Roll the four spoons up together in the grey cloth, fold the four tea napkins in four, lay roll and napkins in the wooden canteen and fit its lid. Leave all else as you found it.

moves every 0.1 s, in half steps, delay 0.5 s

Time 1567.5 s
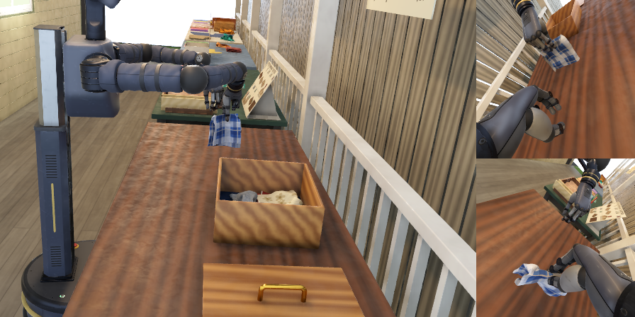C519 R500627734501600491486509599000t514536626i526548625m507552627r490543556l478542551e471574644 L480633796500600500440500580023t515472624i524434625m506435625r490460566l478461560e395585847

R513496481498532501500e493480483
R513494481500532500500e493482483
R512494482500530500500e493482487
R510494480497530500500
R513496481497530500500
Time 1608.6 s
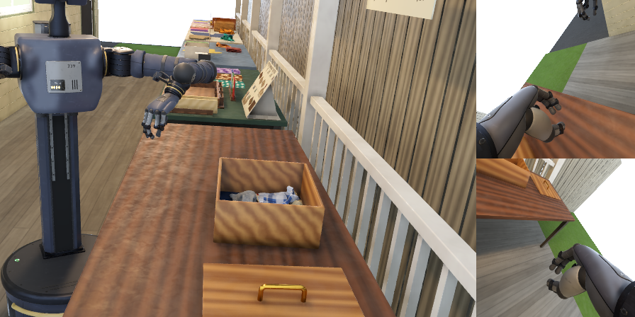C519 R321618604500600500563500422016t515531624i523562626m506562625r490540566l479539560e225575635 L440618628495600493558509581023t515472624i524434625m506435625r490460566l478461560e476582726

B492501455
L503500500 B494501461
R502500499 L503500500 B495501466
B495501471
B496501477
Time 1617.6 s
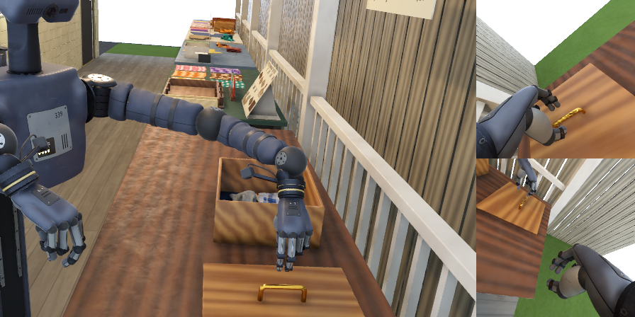C519 R433618439500600500597500477016t515531624i523562626m506562625r490540566l479539560e338575405 L538642490499600500494500600039t515480624i524426625m506426625r490460566l478461560e491591577

hold
hold
L501500502t500496500i500503500m500504500
L502502503500498500500i500504500m500505500
L501502502t500496500i500504500
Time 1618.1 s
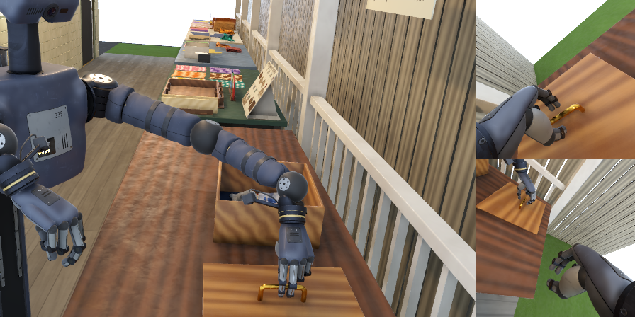C519 R433618439500600500597500477016t515531624i523562626m506562625r490540566l479539560e338575405 L540657486500600500494500600039t515480624i524426625m506426625r490460566l478461560e489598568

Lt500496500i500504500m500505500
Li500504500m500505500
Lt500497500i500504500
L500500500t500497500i500504500m500505500
Lt500497500i500504500m500505500
Lt500496500i500504500m500505500
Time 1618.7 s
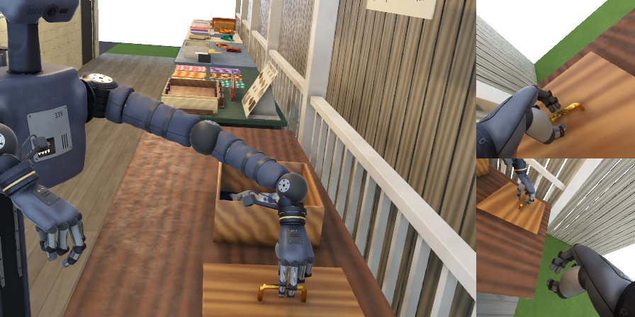C519 R433618439500600500597500477016t515531624i523562626m506562625r490540566l479539560e338575405 L540657487500600500493500600031t515476624i524430625m506430625r490460566l478461560e488599569

Li500504500m500505500
Lt499496500i500504500m500505500
Lt499496500i500504500m500505500
Lt500496500i500504500m501500500
Lt500496500i500505500
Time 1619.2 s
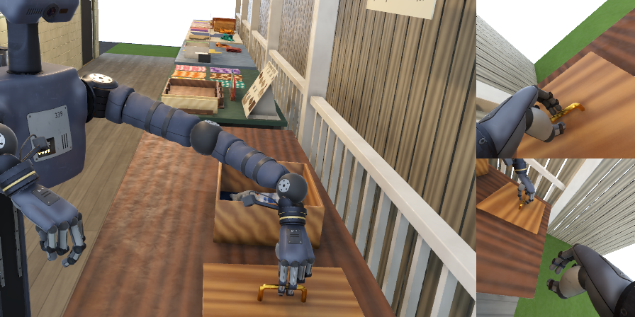C519 R433618439500600500597500477016t515531624i523562626m506562625r490540566l479539560e338575405 L540657487500600500493500600020t516472624i524436625m506438625r490460566l478461560e488599569

Lt500496500i500505500m500499499
Lt501494498i499503499m499505498
Lt502478491i497511495m499513494r500500498l501500498
Lt505464481i496519490m499520490r500500497
Lt506461477i496521489m499521488l501500497
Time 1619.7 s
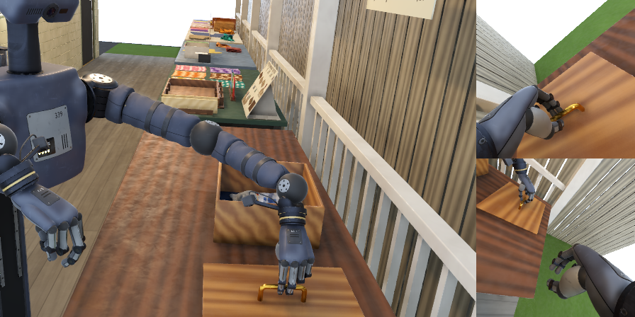C519 R433618439500600500597500477016t515531624i523562626m506562625r490540566l479539560e338575405 L540657486500600500493500600010t515467624i524441625m506441626r490460566l478461560e488599568

Lt506462478i496521490r500500497l501500497
Lr500500497
Ll501500498
L499488498t505473484i500519491m500512494r500500497l500500498
L498488497l500500498e503488498
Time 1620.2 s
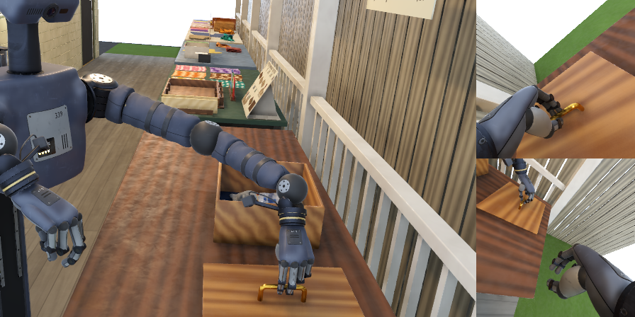C519 R433618439500600500597500477016t515531624i523562626m506562625r490540566l479539560e338575405 L540658487500600500493500600005t515463623i524443625m506443625r490460565l479461558e488599568

L499488498t505473483m500511494r500499497l500500498
Lt504472482i499521490m499511493l500499498
Lr500499498
Lm499511493r500499498l500499498
Ll500499499
